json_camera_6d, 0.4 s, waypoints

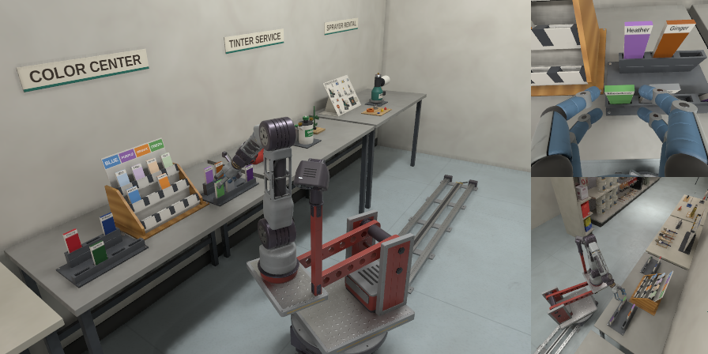R -208 18 1882, -50 50 70, 63 -35 70, 54, tips 18 -35 146, 18 35 146, -18 35 146, -18 -35 147. Base. Camera 903, -6 -91 -41
{"arm": {"position": [-0.208, 0.018, 1.882], "rotation": [-0.596, -0.791, 0.139, 0.626, -0.351, 0.696], "gripper": 0.054, "thumb": [0.018, -0.035, 0.146], "index": [0.018, 0.035, 0.146], "middle": [-0.018, 0.035, 0.146], "ring": [-0.018, -0.035, 0.147]}, "base": [0.000, 0.000, 0.000]}

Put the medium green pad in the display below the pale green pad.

{"arm": {"position": [-0.217, 0.040, 1.899], "rotation": [-0.596, -0.791, 0.139, 0.627, -0.351, 0.696], "gripper": 0.054, "thumb": [0.018, -0.035, 0.147], "index": [0.018, 0.036, 0.146], "middle": [-0.018, 0.035, 0.146], "ring": [-0.018, -0.035, 0.147]}, "base": [0.000, 0.000, 0.000]}
